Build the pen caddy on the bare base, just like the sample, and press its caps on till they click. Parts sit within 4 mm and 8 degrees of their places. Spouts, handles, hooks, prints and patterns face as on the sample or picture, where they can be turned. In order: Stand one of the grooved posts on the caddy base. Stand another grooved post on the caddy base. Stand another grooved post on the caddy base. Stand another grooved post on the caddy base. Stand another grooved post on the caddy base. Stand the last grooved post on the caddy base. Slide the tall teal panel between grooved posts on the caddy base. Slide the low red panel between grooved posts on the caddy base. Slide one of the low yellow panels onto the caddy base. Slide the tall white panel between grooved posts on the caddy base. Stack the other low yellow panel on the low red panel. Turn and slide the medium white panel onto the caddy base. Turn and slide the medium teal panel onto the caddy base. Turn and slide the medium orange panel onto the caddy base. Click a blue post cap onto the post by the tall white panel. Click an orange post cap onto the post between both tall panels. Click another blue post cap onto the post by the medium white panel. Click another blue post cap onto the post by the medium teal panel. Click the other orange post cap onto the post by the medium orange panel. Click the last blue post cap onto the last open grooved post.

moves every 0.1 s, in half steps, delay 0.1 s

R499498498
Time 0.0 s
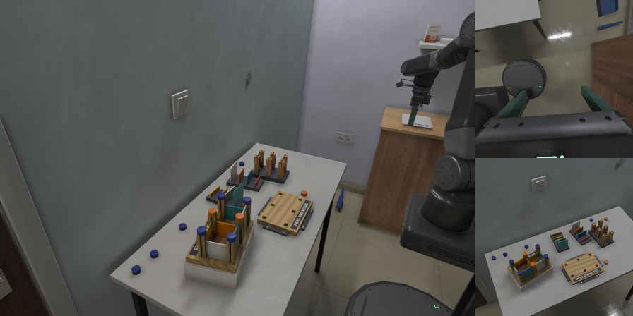C528 R697621559500600500553500585110e681518479

B502502501
B508509502
B517518503
B525527505
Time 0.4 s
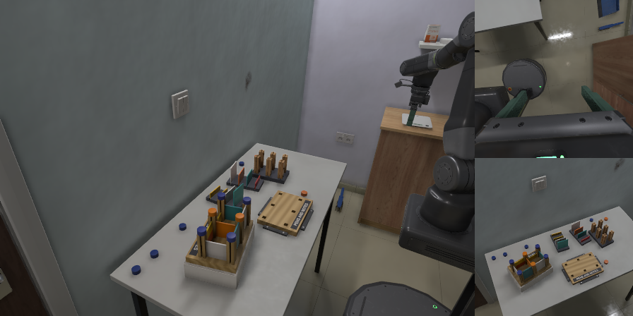C528 R694621558500600500553500585110e678518478

B531534507
B536539509
B540543509
B542546510
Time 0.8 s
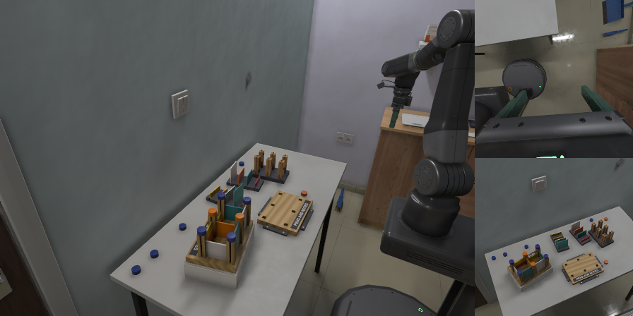C528 R666620552500600500551500586110e652518471

B543547510
B542546510
B540543509
B536539508
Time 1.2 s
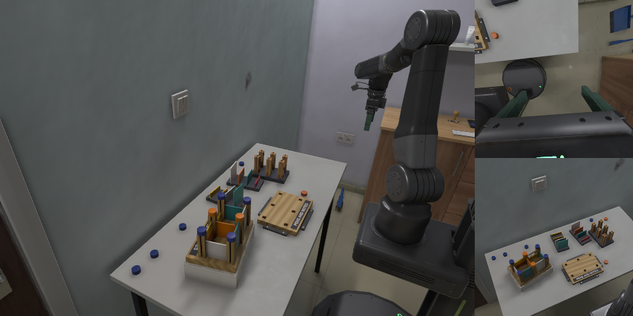C528 R639620544500600500548500588110e631518465

B530533507
B524526506
B517518504
B509510502
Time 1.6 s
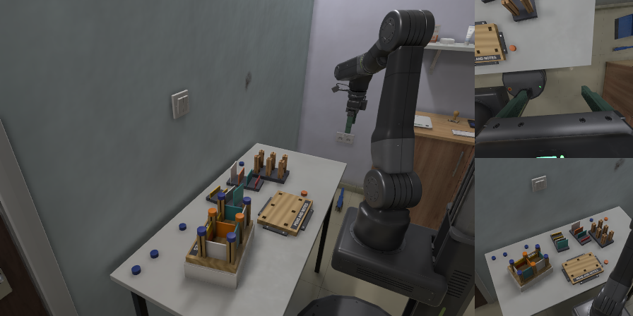C528 R619620538500600500547500588110e611518458

R504500499
hold
hold
hold
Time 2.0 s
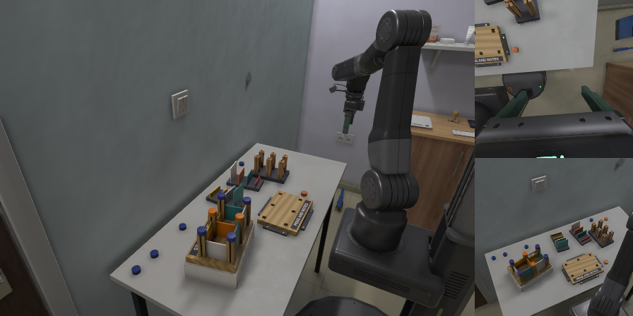C528 R618621538500600500546500589110e608518457

hold
hold
hold
R489502498500500500460
R473508497500500500460
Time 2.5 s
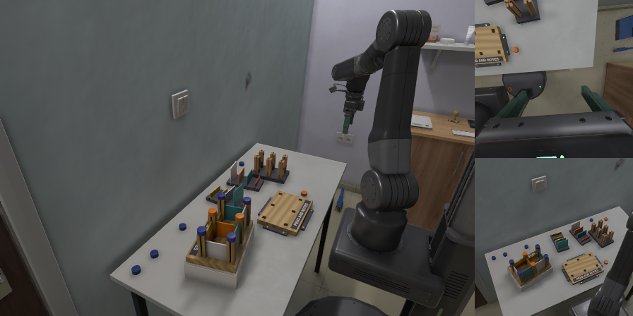C528 R617621538500600500546500589110e608518457

R449514499500498500460
R428520500
R413526498500498500460
R404530499500496500469
